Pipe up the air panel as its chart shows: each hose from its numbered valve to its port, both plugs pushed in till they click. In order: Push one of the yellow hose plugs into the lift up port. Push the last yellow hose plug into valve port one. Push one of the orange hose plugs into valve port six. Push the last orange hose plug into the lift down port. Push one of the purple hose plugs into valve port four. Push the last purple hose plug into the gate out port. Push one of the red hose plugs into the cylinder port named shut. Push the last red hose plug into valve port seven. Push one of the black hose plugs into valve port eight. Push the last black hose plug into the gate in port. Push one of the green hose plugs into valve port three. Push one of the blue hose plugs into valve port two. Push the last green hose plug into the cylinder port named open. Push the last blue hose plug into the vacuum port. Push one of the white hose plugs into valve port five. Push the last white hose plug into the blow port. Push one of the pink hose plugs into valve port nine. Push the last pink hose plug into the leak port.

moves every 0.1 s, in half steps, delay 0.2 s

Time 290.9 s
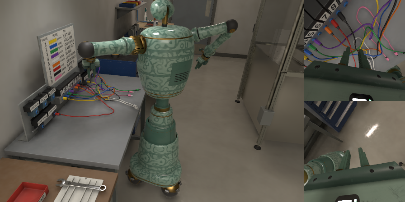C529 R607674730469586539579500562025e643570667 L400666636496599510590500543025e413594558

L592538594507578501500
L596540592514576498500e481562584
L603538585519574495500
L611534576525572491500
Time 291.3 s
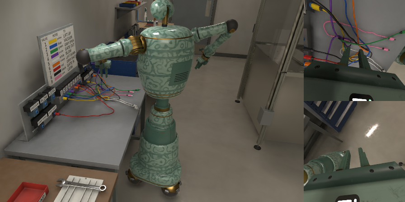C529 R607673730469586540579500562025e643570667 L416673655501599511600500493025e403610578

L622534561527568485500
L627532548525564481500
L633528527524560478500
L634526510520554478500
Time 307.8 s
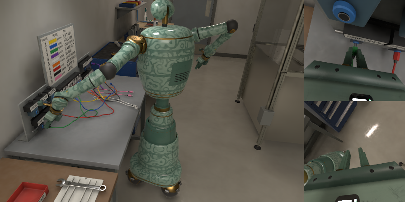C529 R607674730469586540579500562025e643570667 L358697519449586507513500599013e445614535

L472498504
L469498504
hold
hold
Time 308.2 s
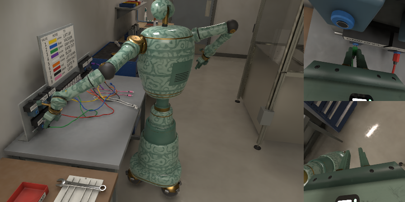C529 R608674730469586539579500562025e643570667 L356697519451587507514500599013e443615537

L483500502
L497498500
L503498500
L506498499
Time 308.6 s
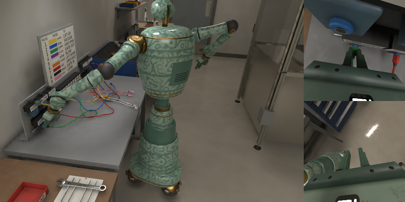C529 R607674730469586540579500562025e643570667 L355697519450586507514500599013e443615537

hold
hold
L506498499500500500511
hold
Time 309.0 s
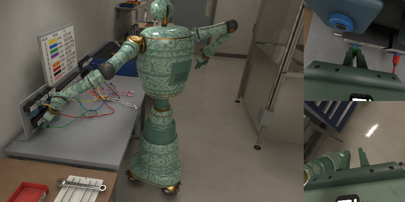C529 R607673730469586540579500561025e643570666 L355697519449585507513500599013e444615536

hold
L502498501
hold
hold
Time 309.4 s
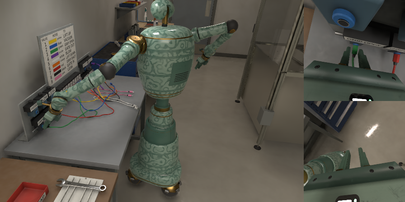C529 R607674730469586540579500562025e643570667 L356697519448585506513500599024e445615536

hold
L520478498
L541456496
L571444494499504494500e556426470
L586440501500508487500e561420474
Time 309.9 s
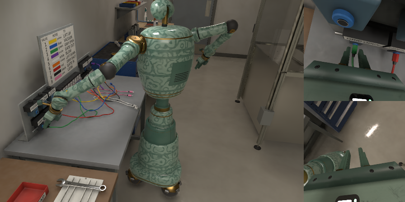C529 R607673730469586540579500562025e643570667 L357695519448585507513500599024e446613535

L574444542499512482500
L548454588497514478500
L522466618496516476500
L508476630494518475500
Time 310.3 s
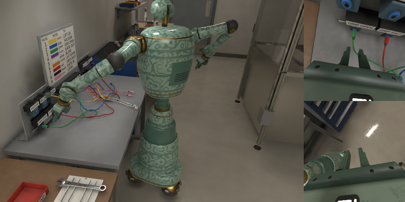C529 R607674730469586540579500562025e643570667 L373683521456589508518500598024e458595529

L507482632494520472500
L514484632494520472500
L522484631493520477500e446474534
L528484630492520478500
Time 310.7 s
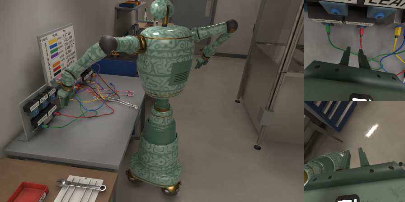C529 R607674730469586540579500561025e643570667 L376677548474596508530501595024e446577536

L533484627493520479500
L536488627493522482500
L539488626494522485500
L539486626494522488500e450530529
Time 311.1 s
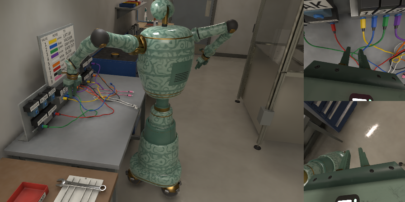C529 R607674730469586540579500562025e643570667 L382673575490599504544501590024e435573543

L537486625496522492500e448540531
L536486627500522497500e446552534
L534488625503522500500
L536488627503524502500
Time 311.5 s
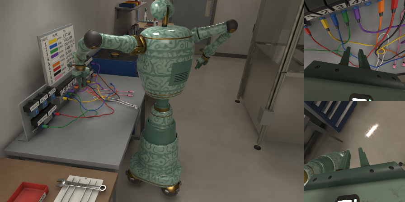C529 R607674730469586540579500562025e643570667 L390671599499600500556500583024e424578550

L539490626506522505500
L540494627509520507500
L543498627511520509500
L547502625513520510500
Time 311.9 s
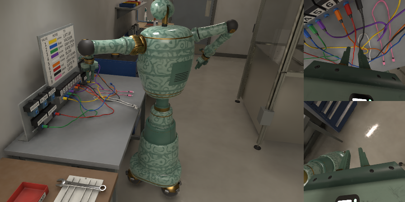C529 R607674730469586540579500562025e644570667 L398668626498600501570500572024e412593560

L551508623516520512500
L558514621517520511500
L561520618517518511500
L564526613517516511500
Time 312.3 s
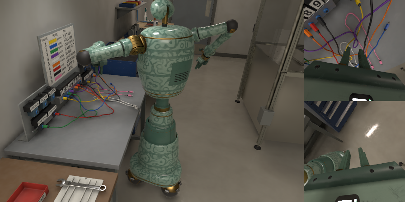C529 R607673730469586540579500562025e643570667 L407668653492599510580500561024e404613578

L565528609517516511500
L563528602517514508500
L555524586514512505500
L544520567509508505500
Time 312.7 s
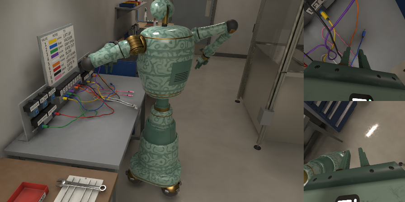C529 R607674730469586539579500562025e643570667 L422673682486596525587500548024e404629601

L525512537506504502500
hold
L500502497
hold
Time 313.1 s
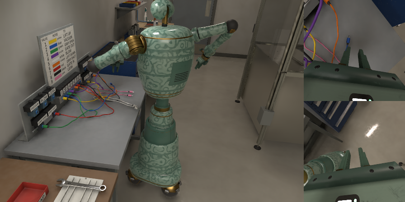C529 R607674730469586539579500562025e643570667 L432677696485593532590500543024e409637614

hold
hold
hold
L500502497
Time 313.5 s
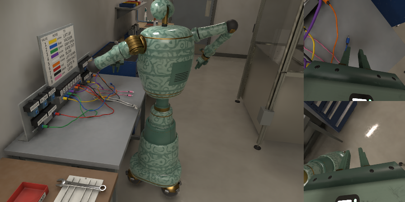C529 R607674730469586540579500562025e643570667 L432677696485593533590499543024e409637614

hold
hold
hold
L476508504
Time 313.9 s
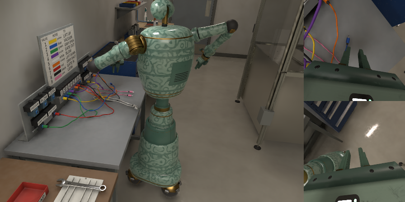C529 R607674730469586540579500562025e643570667 L432678696485593533590499543024e409637613

L453522512500500503500
L453552512
L464576510502500501500
L481576505
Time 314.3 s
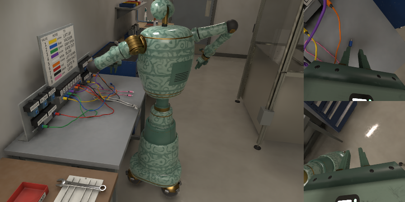C529 R607674730469586540579500562025e644570667 L425681698484593533590500543024e409638612

L494562501
L501536498502500501500
L501512498
hold
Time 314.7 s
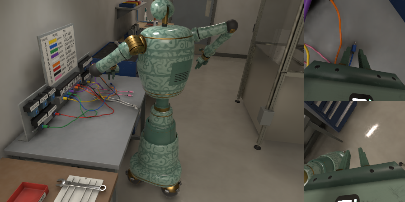C529 R607674730469586540579500562025e643570667 L422696699484593533590500543024e412643610

hold
hold
hold
L502498501
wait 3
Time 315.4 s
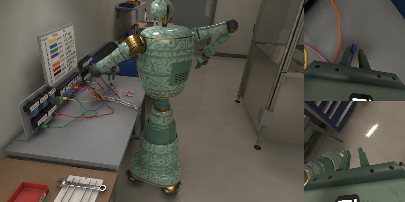C529 R607674730469586540579500562025e643570667 L422697699484593533590500543024e413644610

L499518504
L497534508
L498540506
L498538503
L499530502
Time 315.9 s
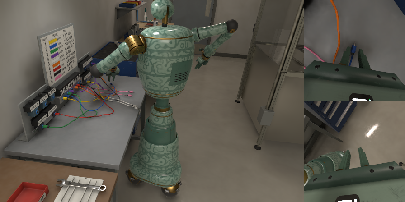C529 R607674730469586540579500562025e643570667 L422700700484593533590500543024e414645611

L501520498
L501510498
hold
L500500500
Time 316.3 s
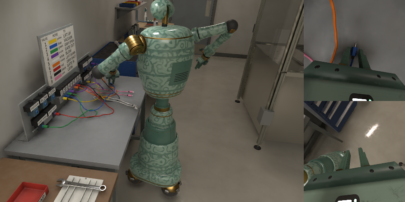C529 R607674730469586540579500562025e643570667 L421707700484593533590500543024e416647611

L498500499500500500475
hold
hold
hold
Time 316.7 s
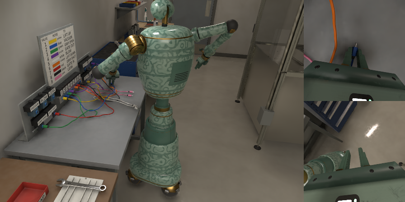C529 R607674730469586540579500562025e643570667 L421708700484593533590500543015e416647611

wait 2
L505474491
L512450479
L523434454497496498500e475472470
L527428432494492495500e469464461
L511428407488490493500
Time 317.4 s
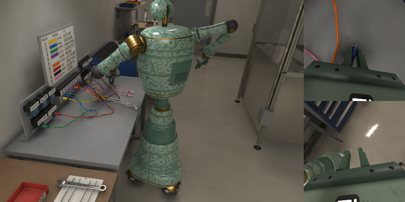C529 R607674730469586540579500562025e643570667 L422702698484593534590500543015e414646609

L488432395483488492500
L462436392485486491500
L442440392483484489500
L430444395483484489500
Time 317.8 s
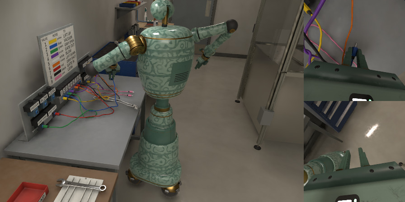C529 R607674730469586540579500562025e643570667 L424687680485595526587500549015e408636597

L424446398483482489500
L424448398484480488500
L424450396486480489500
L426454390487480490500
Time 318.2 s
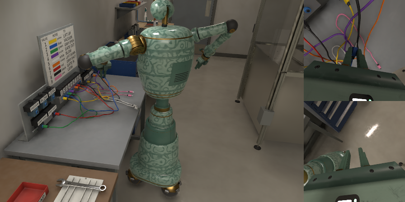C529 R607674730469586540579500562025e643570667 L411675657490599514581500559015e404616578

L433462387489480491500
L439468382492480491500
L445476379493480492500
L450482375495480496500
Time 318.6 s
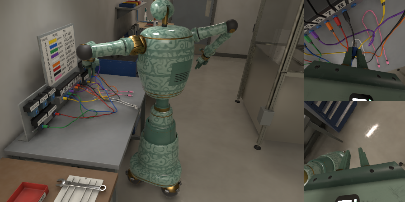C529 R607674730469586540579500562025e643570667 L395666634496600504571500571015e410596562

L454488373498478499500e557436456
L460494373500478503500e556452460
L462498369502480504500e557460463
L465500372502480507500e553472468
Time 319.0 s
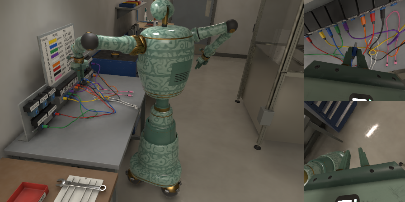C529 R607674730469586540579500561025e643570667 L384662608499600501559499581015e422579551

L464502371504480511500
L462500372505480514500
L464500371506480515500
L469498370507480518500
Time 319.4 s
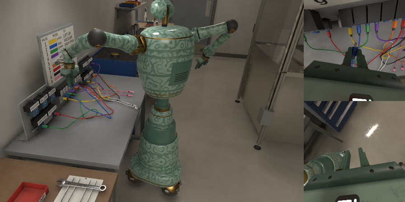C529 R607674730469586540579500561025e643570667 L377662584495600503548499588015e433573544

L476496370507482521500e550522468
L490494369506482522500e558530464
L504492371506482522500
L527486377504484521500
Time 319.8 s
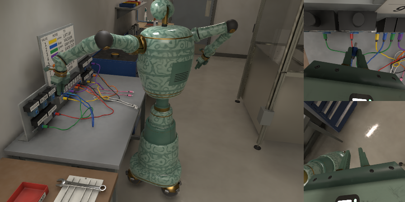C529 R607674730469586539579500562025e643570667 L369662552480598508533499594015e444575537

L542486383504484521500
L532502393504484521500
L507522409504486518500
L464540452502490514500
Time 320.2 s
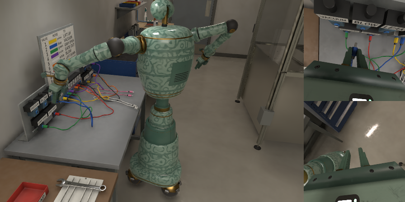C529 R607673730469586540579500562025e643570667 L373659525464593508521500598015e460581530

L433546491500492510500
L430538512498496506500
L449524511
L472510506
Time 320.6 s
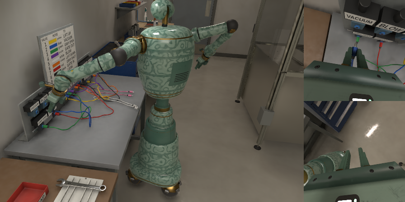C529 R607673730469586540579500562025e643570667 L368667512453588507512498599015e459593529

hold
L498498503
hold
hold
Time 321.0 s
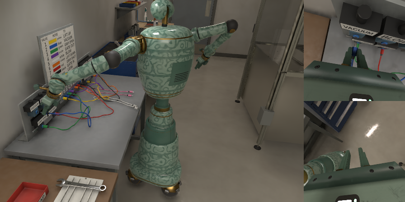C529 R607674730469586539579500562025e643570667 L361670513452588506512500599015e452596531

hold
L499500502
hold
hold
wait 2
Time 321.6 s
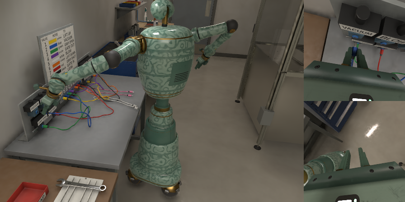C529 R607674730469586540579500562025e643570667 L361670514452588506512500599015e452596531

L494498498
L491496495
L489496494
L491496493
L492498497
L493498499
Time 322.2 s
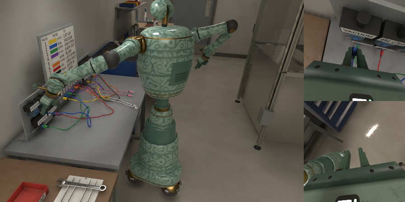C529 R607674730469586540579500562025e643570667 L359670513452588506512499599015e450597531

L490500503
L489500501
L489500501
L488498503
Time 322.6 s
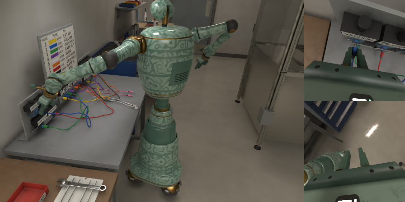C529 R607674730469586540579500562025e643570667 L358670513452588506512499599015e449598532

hold
hold
hold
L483498502
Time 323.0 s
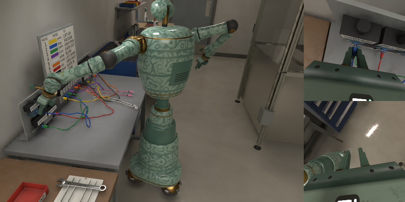C529 R607674730469586540579500562025e643570667 L356670513453588506512500599015e447598533

L475498503
L472498504
L469498504
L469500504
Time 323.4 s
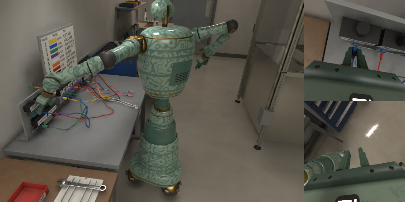C529 R607674730469586540579500562025e643570667 L355670513453588506512499599015e445599533

L478500503
L486498502
L494498501
L500498500
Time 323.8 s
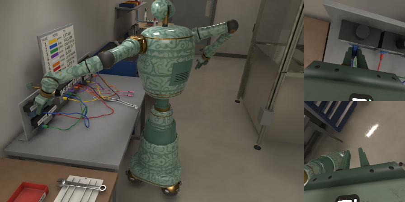C529 R608674730469586539579500562025e643570667 L354670513454589506513499599015e443599534

L504498501
hold
hold
L503498502500500500510
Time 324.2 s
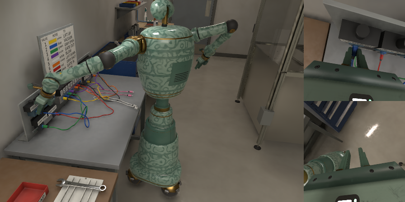C529 R607673730469586540579500561025e643570667 L354670513452588506512500599015e445599533

hold
L504498501
hold
hold
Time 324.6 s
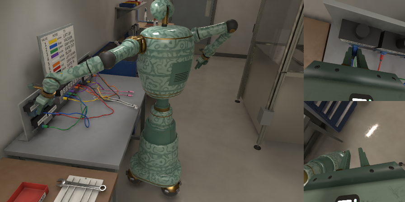C529 R607673730469586540579500561025e643570667 L354670513452587506511500599015e445598533

hold
hold
hold
R470500510500484500500e504500531 L517478498
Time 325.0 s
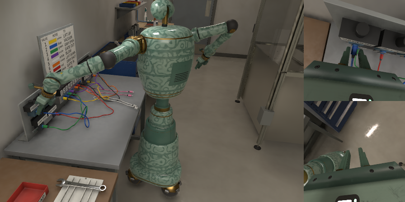C529 R607674730469586540579500562025e643570667 L355670513452588506512500599025e446598533

R434502517500468500500e509506560 L538454497500502500500
R406504523500452500500e513522581 L566442496500506500500
R385504527500442500500e511534600 L583444504500512500500
R370504524499436502500e503544621 L583460539502518501500
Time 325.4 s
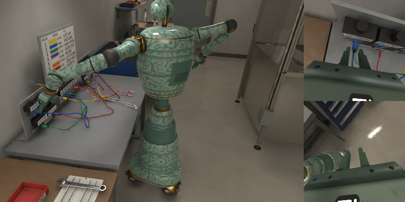C529 R598674732463587534568500573025e644570673 L360663513452588506513500599025e451595531

R361506516499432502500e491552632 L572476586502522501500
R360506505500430500500e477562634 L552490616500526500500
R358506491500430500500e463572633 L538500628501528498500
R362504476500432500500e450576626 L530506632503530500500
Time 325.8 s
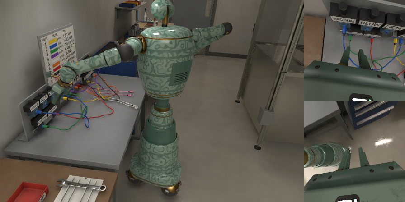C529 R570675736451587512525500597025e645579698 L377656524452587512525501597025e469586528

R367506463502432501500 L525508631503532500500
R371506451500430503500 L524508632503532500500
R374506440499430502500 L523508634503532500500
R380506433500432500500 L523508634502532501500
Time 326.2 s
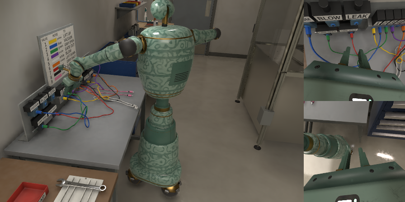C529 R541677730452587487473500596025e634596726 L383657552456587522546500589025e473580529

R386506422500432500500 L524510632502532501500
R396506412500432500500e347558566 L524510632503530500500
R407506398499430502500e340548550 L524508632503528500500
R424506386499430502500 L523508624501524498500
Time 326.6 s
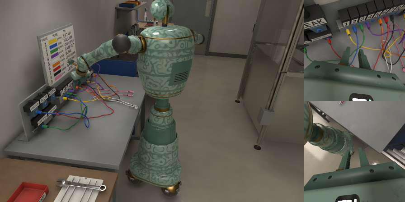C529 R519678717463587467434500575025e608613746 L387659577461587531563501578025e465576531

R443506378500432500500 L523506614500522500500
R463506375502434501500 L519504593502516501500e442526513
R479506377499438502500 L513504571502510501500e454528510
R492502395499448502500 L508502539502506501500e472518506
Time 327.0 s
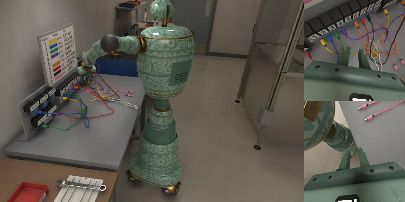C529 R501680690488587452403501526025e573623754 L393661606468587538577500564025e450577534

R499502423500462500500
R500500457500478500500 L502498501
R502500484
hold
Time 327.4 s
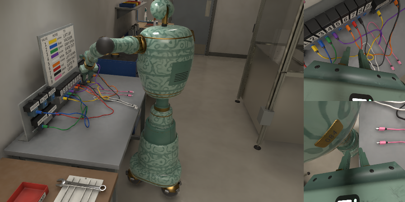C529 R499681670505587450400501491025e549627748 L394661613469587539579500561025e444581536

hold
hold
hold
L501498498
